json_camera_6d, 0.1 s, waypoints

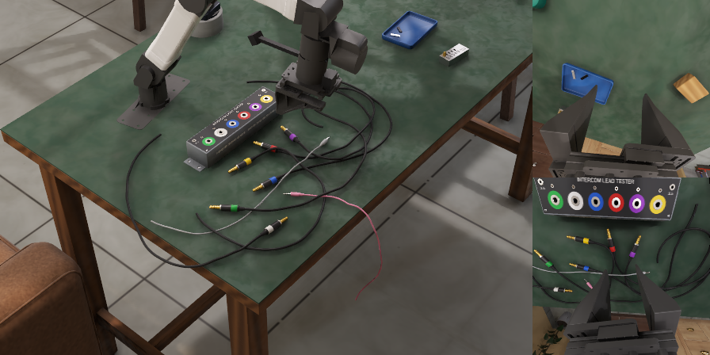R 38 -150 1782, -9 70 71, 45 -61 65, 45. L 331 -504 2158, 0 77 64, 45 -57 69, 75. Camera 1229, -3 -73 -69
{"right": {"position": [0.038, -0.150, 1.782], "rotation": [-0.887, -0.382, 0.258, 0.452, -0.607, 0.654], "gripper": 0.045}, "left": {"position": [0.331, -0.504, 2.158], "rotation": [-0.891, -0.294, 0.346, 0.454, -0.569, 0.686], "gripper": 0.075}}

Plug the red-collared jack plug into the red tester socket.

{"right": {"position": [0.032, -0.130, 1.788], "rotation": [-0.878, -0.439, 0.188, 0.447, -0.615, 0.650], "gripper": 0.045}, "left": {"position": [0.331, -0.504, 2.158], "rotation": [-0.891, -0.294, 0.346, 0.454, -0.569, 0.686], "gripper": 0.075}}
